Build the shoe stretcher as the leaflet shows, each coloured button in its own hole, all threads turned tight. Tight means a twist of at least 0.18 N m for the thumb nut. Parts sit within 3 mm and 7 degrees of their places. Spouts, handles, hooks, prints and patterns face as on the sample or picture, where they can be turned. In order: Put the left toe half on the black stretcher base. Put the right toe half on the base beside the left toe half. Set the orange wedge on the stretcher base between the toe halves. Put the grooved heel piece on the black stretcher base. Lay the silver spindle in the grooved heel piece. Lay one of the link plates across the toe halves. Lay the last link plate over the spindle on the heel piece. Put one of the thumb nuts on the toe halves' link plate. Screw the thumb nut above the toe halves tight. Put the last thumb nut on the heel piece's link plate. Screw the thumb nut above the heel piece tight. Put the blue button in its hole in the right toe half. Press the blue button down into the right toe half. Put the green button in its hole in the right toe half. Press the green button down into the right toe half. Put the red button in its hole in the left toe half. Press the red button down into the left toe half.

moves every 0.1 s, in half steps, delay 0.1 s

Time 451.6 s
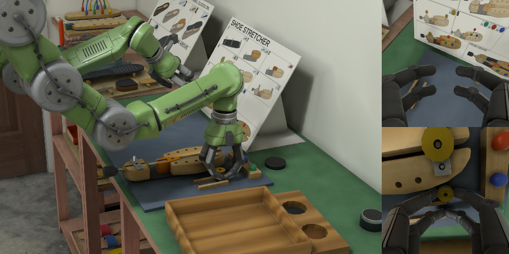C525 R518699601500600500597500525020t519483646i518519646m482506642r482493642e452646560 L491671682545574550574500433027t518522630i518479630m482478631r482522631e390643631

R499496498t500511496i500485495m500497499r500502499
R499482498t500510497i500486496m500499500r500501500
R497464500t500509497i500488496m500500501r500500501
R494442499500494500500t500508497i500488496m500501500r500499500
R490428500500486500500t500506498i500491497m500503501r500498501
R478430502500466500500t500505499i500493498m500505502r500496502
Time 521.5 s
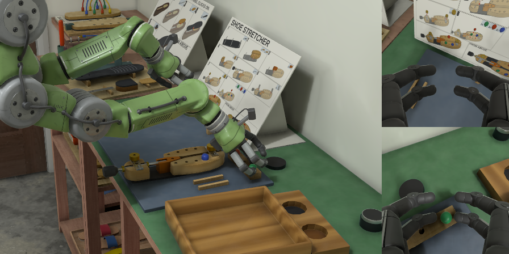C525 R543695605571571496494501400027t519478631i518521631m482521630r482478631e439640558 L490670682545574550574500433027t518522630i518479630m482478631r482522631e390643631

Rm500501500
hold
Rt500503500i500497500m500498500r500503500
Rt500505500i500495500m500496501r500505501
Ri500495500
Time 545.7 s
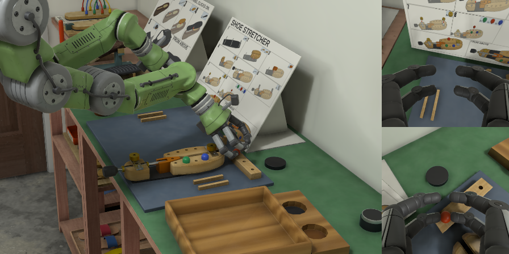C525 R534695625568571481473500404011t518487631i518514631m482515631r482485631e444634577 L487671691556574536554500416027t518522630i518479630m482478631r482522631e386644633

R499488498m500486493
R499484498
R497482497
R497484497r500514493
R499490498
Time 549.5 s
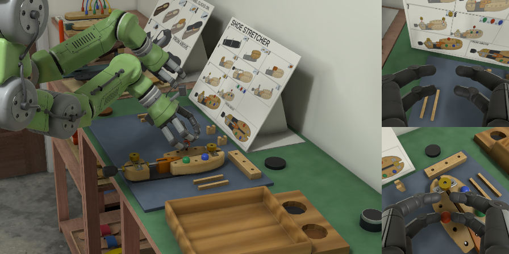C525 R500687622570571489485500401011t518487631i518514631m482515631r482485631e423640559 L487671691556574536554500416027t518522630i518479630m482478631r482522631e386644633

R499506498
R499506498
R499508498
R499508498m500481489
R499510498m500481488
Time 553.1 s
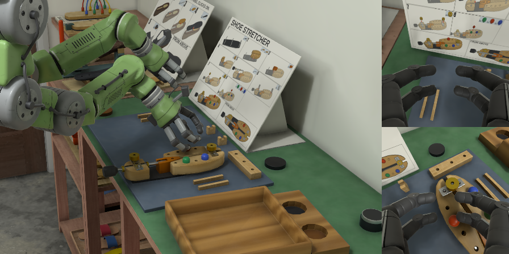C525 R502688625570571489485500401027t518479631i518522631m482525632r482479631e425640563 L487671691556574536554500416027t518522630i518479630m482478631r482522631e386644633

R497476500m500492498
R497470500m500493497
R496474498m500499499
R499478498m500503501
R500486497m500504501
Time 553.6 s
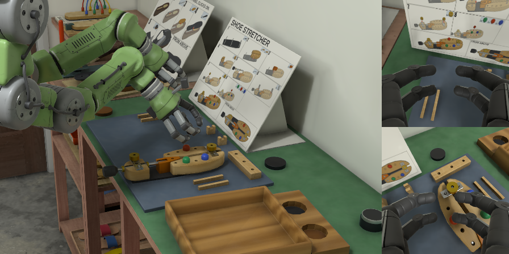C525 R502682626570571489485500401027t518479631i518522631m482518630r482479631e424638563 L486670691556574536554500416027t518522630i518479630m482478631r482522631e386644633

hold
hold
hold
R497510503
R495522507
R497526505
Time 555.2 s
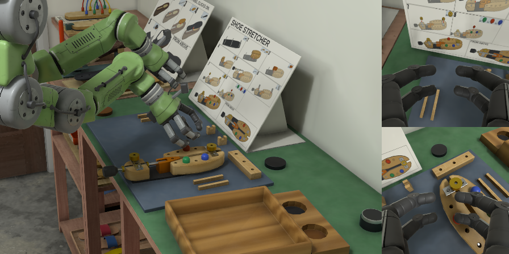C525 R501687627570571490485500401027t518479631i518522631m482521629r482479631e425639564 L487670691556574536554500416027t518522630i518479630m482478631r482522631e386644633

R497460497m500502504
R493434498m500501501
R479422499m500499499
R467416501m500499498
R463422502
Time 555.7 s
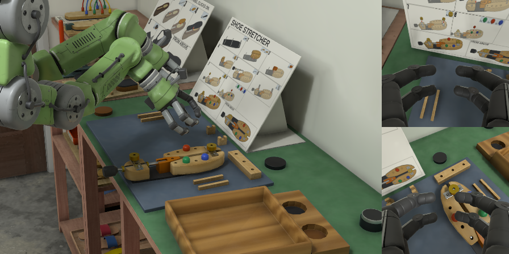C525 R499673627570571490486500401027t518479631i518522631m482522632r482479631e423635563 L487670691556574536554500416027t518522630i518479630m482478631r482522631e386644633

R464432503m500500499
R473450504
R481468502
R492484499
hold
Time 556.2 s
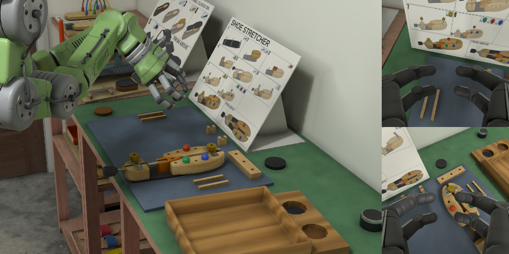C525 R491659629570571490485500401027t518479631i518522631m482521631r482479631e422631564 L487671691556574536554500416027t518522630i518479630m482478631r482522631e386644633

hold
hold
hold
hold
hold
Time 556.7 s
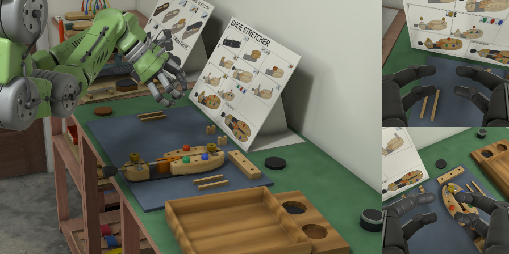C525 R492659628570571489485500401027t518479631i518522631m482521631r482479631e422631564 L487670691556574536554500416027t518522630i518479630m482478631r482522631e386644633

hold
hold
hold
hold
hold
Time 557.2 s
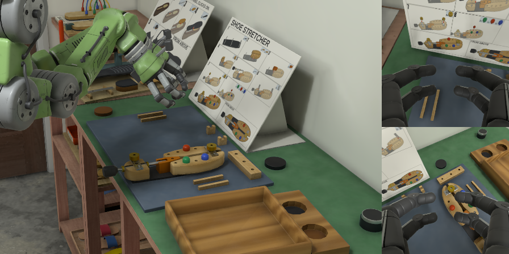C525 R492659628570571489485500401027t518479631i518522631m482521631r482479631e422631564 L487671691556574536554500416027t518522630i518479630m482478631r482522631e386644633

done
